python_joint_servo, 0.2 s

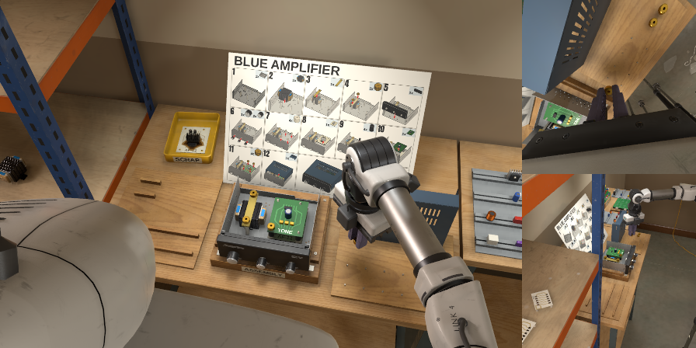R joints 87 97 -89 116 -84 87 -105, 626 -217 116, 0 -1 -100, -73 -68 0, 13. Torso joints 675. Base. Camera 75 -190 961, 61 17 -77, 21 -98 -4
arm.servo_j([1.526, 1.695, -1.559, 2.019, -1.461, 1.526, -1.829])
arm.gripper.move(0.013)
torso.move(0.675)
base.move(0.000, 0.000, 0.000)

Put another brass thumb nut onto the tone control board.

arm.servo_j([1.414, 1.694, -1.536, 2.028, -1.443, 1.543, -2.046])
arm.gripper.move(0.007)
